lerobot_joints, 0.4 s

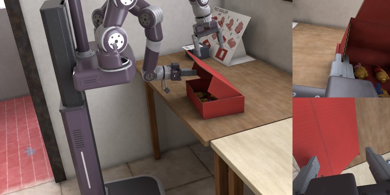R joints -16 24 11 102 -5 33 -70, 479 -83 270, 17 -1 -99, 99 1 17, 94. L joints -42 50 62 85 41 -94 11, 438 48 121, 99 0 -15, 0 -100 0, 2. Torso joints 771. Base. Camera 24 -1465 754, 10 90 -43, 98 -16 -11
{"right_j1.pos": -15.8, "right_j2.pos": 24.5, "right_j3.pos": 11.3, "right_j4.pos": 101.7, "right_j5.pos": -5.4, "right_j6.pos": 33.4, "right_j7.pos": -70.3, "right_grip.pos": 100, "left_j1.pos": -41.8, "left_j2.pos": 49.6, "left_j3.pos": 62.5, "left_j4.pos": 84.9, "left_j5.pos": 41.3, "left_j6.pos": -94.0, "left_j7.pos": 11.1, "left_grip.pos": 2, "t1.pos": 770.6, "forward.pos": 0.0, "left.pos": 0.0, "turn_left.pos": 0.0}

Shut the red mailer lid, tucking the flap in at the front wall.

{"right_j1.pos": -15.4, "right_j2.pos": 24.8, "right_j3.pos": 14.6, "right_j4.pos": 105.7, "right_j5.pos": -4.5, "right_j6.pos": 27.8, "right_j7.pos": -71.7, "right_grip.pos": 100, "left_j1.pos": -41.8, "left_j2.pos": 50.2, "left_j3.pos": 62.4, "left_j4.pos": 84.3, "left_j5.pos": 41.2, "left_j6.pos": -94.0, "left_j7.pos": 11.3, "left_grip.pos": 0, "t1.pos": 773.2, "forward.pos": -0.1, "left.pos": 0.1, "turn_left.pos": 0.0}
